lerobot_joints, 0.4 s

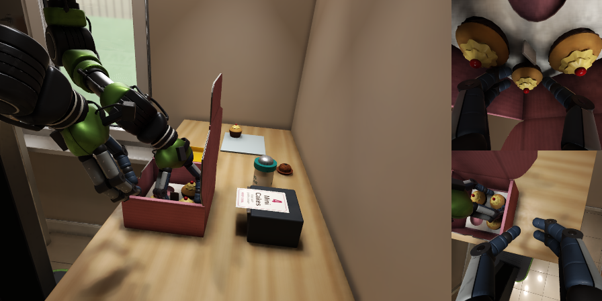R joints -1 -13 112 49 -91 62, 443 -100 163, 42 22 -88, 41 -91 -3, 20, tips 0 -19 145, 12 18 147, -12 18 147. L joints -32 -4 83 -45 -60 -70, 493 38 40, 34 -26 -90, 61 80 0, 50, tips 0 34 145, 12 -32 146, -12 -34 146. Torso joints 835. Base. Camera 672 -443 418, -17 89 -42, 97 22 8
{"right_j1.pos": -1.4, "right_j2.pos": -12.9, "right_j3.pos": 111.7, "right_j4.pos": 48.8, "right_j5.pos": -91.4, "right_j6.pos": 62.0, "right_grip.pos": 16, "right_thumb_x.pos": 0.0, "right_thumb_y.pos": -18.8, "right_thumb_z.pos": 145.4, "right_index_x.pos": 11.5, "right_index_y.pos": 17.9, "right_index_z.pos": 146.6, "right_middle_x.pos": -11.5, "right_middle_y.pos": 18.0, "right_middle_z.pos": 146.6, "left_j1.pos": -31.6, "left_j2.pos": -3.6, "left_j3.pos": 83.4, "left_j4.pos": -44.7, "left_j5.pos": -59.6, "left_j6.pos": -69.9, "left_grip.pos": 40, "left_thumb_x.pos": 0.0, "left_thumb_y.pos": 34.0, "left_thumb_z.pos": 144.9, "left_index_x.pos": 11.5, "left_index_y.pos": -32.3, "left_index_z.pos": 145.9, "left_middle_x.pos": -11.5, "left_middle_y.pos": -33.9, "left_middle_z.pos": 146.1, "t1.pos": 835.1, "forward.pos": 0.0, "left.pos": 0.0, "turn_left.pos": 0.0}

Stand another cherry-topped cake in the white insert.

{"right_j1.pos": -1.4, "right_j2.pos": -12.9, "right_j3.pos": 111.7, "right_j4.pos": 48.8, "right_j5.pos": -91.4, "right_j6.pos": 62.0, "right_grip.pos": 15, "right_thumb_x.pos": 0.0, "right_thumb_y.pos": -18.8, "right_thumb_z.pos": 145.4, "right_index_x.pos": 11.5, "right_index_y.pos": 18.0, "right_index_z.pos": 146.5, "right_middle_x.pos": -11.5, "right_middle_y.pos": 17.4, "right_middle_z.pos": 146.5, "left_j1.pos": -31.7, "left_j2.pos": -4.4, "left_j3.pos": 87.7, "left_j4.pos": -43.4, "left_j5.pos": -62.1, "left_j6.pos": -72.6, "left_grip.pos": 43, "left_thumb_x.pos": 0.0, "left_thumb_y.pos": 34.8, "left_thumb_z.pos": 144.9, "left_index_x.pos": 11.5, "left_index_y.pos": -36.4, "left_index_z.pos": 145.9, "left_middle_x.pos": -11.5, "left_middle_y.pos": -35.0, "left_middle_z.pos": 146.2, "t1.pos": 835.1, "forward.pos": 0.1, "left.pos": -0.1, "turn_left.pos": 0.0}
